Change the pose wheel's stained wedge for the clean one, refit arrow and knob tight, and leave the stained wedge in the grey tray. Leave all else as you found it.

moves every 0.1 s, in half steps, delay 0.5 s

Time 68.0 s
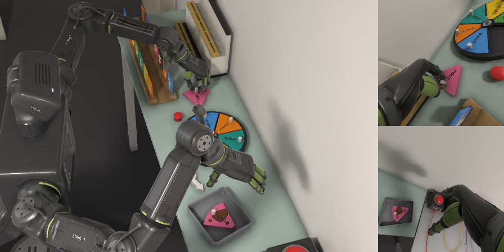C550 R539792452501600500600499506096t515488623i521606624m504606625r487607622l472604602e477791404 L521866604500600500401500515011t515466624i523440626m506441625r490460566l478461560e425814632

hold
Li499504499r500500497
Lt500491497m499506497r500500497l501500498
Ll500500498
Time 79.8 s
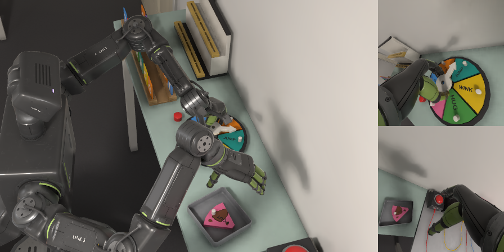C550 R539792452501600500600499506096t515488623i521606624m504606625r487607622l472604602e477791404 L534855551500600500443500418046t515484624i524424625m507423625r490459557l479460552e475794592

L500520500500500498500
L498520502
L498520502t501492500i500504500m500503500r500499500
L498512502t500497500i500501500m500501500
Lt500501500i500499500m500499500r500501500
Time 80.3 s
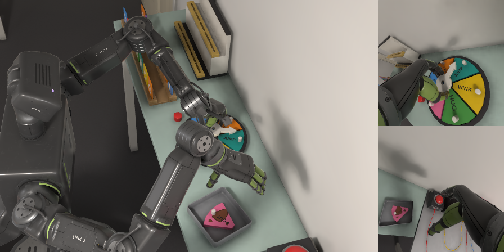C550 R539792452501600500600499506096t515488623i521606624m504606625r487607622l472604602e477791404 L534857551500600500443500418046t515484624i524424625m507423625r490458556l478458551e475795592

Lt500503500i500497500m500497500r500501500
Lt500505500i500495500m500495500
Lt500507500i500493500m500493500r500501504l500502504
Lt500505500m500495500l500501503
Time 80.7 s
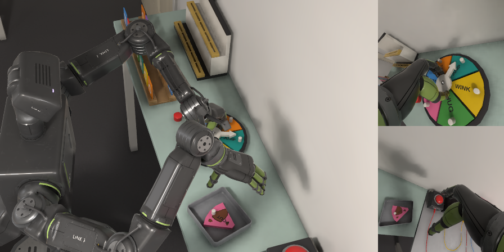C550 R539793452501600500600499506096t515488623i521606624m504606625r487607622l472604602e477791404 L534862551500600500443500418046t515484624i524424625m507423625r490458556l478458551e476798592

Lt500502500r500501507l501502506
hold
Lr500500504l500500503
L498496500r500500502l500500502
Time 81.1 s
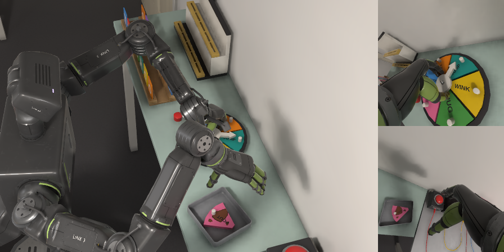C550 R539793452501600500600499506096t515488623i521606624m504606625r487607622l472604602e477791404 L534862551500600500443500418054t515488624i524419625m507419625r490458556l478458551e476798592

Lr500500502l500500502
L498494500r500500502
hold
hold
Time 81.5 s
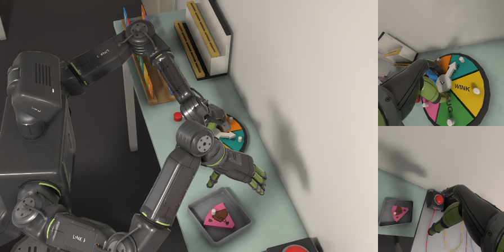C550 R539793452501600500600499506096t515488623i521606624m504606625r487607622l472604602e477791404 L534862551500600500443500418061t515492624i524415625m507416625r490460563l479461557e476798592

hold
L500482502e496486497
L495464503t500499500i499501500
L481452513500504500500t501495500i499503500m500502500r500500499
